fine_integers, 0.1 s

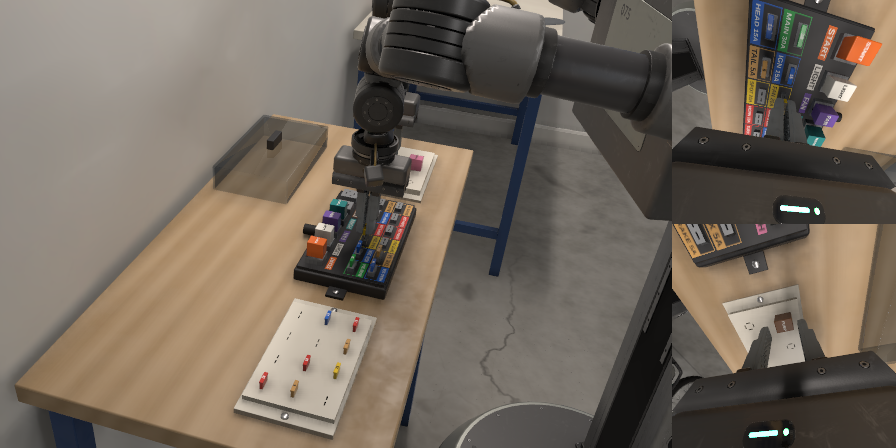R 444 -232 64, 0 0 -100, 97 -26 0, 38. L 477 9 57, 0 0 -100, 96 -26 0, 4. Camera 551 938 639, -2 -85 -53, -100 -1 7
44405,-23160,6444,24927,19071,-11,3766,47740,932,5654,-24962,-19057,-22,387

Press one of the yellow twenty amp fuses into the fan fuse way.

44397,-23138,6446,24928,19072,-17,3766,47735,929,4920,-24961,-19055,-29,0
